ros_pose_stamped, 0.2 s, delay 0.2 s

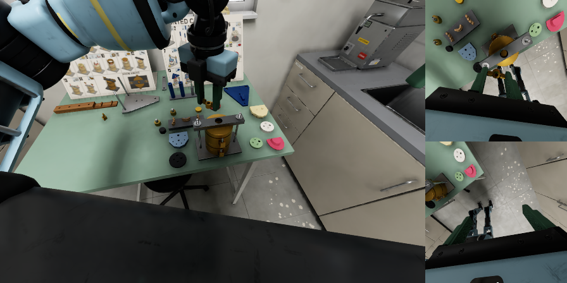R 395 -308 1234, 0 0 -100, 0 -100 0, 110. L 462 63 1104, -1 0 -100, -44 -90 0, 37. Base. Head 8 54. Camera 170 10 1339, 58 8 -81, 14 -99 0
right_pose: {position: {x: 0.3947, y: -0.3083, z: 1.2338}, orientation: {x: -1.000, y: 0.000, z: 0.000, w: 0.000}}
right_gripper: {position: 0.1100}
left_pose: {position: {x: 0.4620, y: 0.0625, z: 1.1039}, orientation: {x: -0.975, y: 0.223, z: 0.005, w: 0.001}}
left_gripper: {position: 0.0370}
base: {forward: 0.0000, left: 0.0000, turn_left: 0.000}
head: {pan: 0.141, tilt: 0.941}

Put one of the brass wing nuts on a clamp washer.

right_pose: {position: {x: 0.3946, y: -0.3085, z: 1.2334}, orientation: {x: -1.000, y: 0.000, z: 0.000, w: 0.001}}
left_pose: {position: {x: 0.4923, y: -0.0052, z: 1.1139}, orientation: {x: -0.935, y: 0.353, z: 0.001, w: 0.001}}
left_gripper: {position: 0.0280}
base: {forward: 0.0002, left: 0.0002, turn_left: 0.000}
head: {pan: 0.138, tilt: 0.940}
